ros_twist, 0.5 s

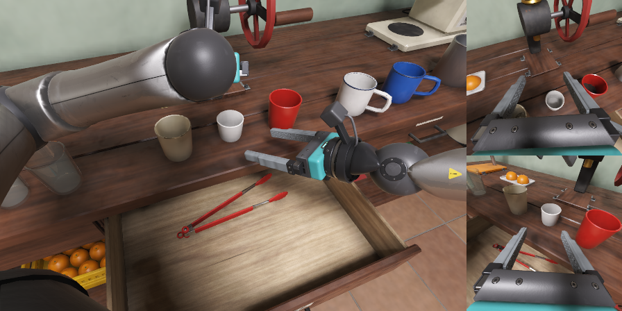R 415 119 193, 26 88 -41, 96 -28 -1, 73. L 456 242 299, 78 37 -51, 44 -90 2, 80. Camera 81 33 543, 60 28 -75, 42 -91 0

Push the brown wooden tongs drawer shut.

right_twist: {linear: {x: -0.122, y: -0.189, z: -0.051}, angular: {x: -0.27, y: 0.13, z: 0.20}}
right_gripper: {position: 0.065}
left_twist: {linear: {x: -0.042, y: -0.057, z: -0.082}, angular: {x: 0.00, y: 0.01, z: 0.03}}
left_gripper: {position: 0.080}
